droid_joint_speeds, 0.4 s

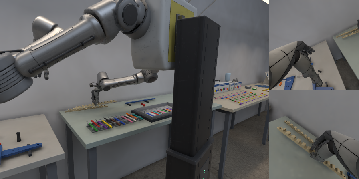R joints 41 24 -64 85 10 -77 85, 676 -95 919, -1 0 -100, 96 -27 -1, 7, tips 17 40 134, 25 63 135, 6 64 135, -12 63 131. L joints 13 57 -11 143 41 -95 51, 501 338 1174, 0 0 -100, -100 0 0, 104, tips 9 10 133, 25 -112 135, 6 -113 135, -11 -113 131. Torso joints 920. Base. Camera -341 658 1261, 63 -75 -18, -77 -64 2

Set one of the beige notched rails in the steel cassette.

[0.00, 0.01, 0.01, 0.04, 0.01, -0.03, -0.01, 1.00, 0.000, -0.003, 0.000, 0.000, 0.000, 0.000, 0.000, 0.000, 0.000, 0.000, 0.000, 0.000, 0.00, 0.00, 0.00, 0.00, 0.00, 0.00, 0.00, 0.00, 0.000, 0.000, 0.000, 0.000, 0.000, 0.000, 0.000, 0.000, 0.000, 0.000, 0.000, 0.000, 0.000, 0.000, 0.000, 0.000]
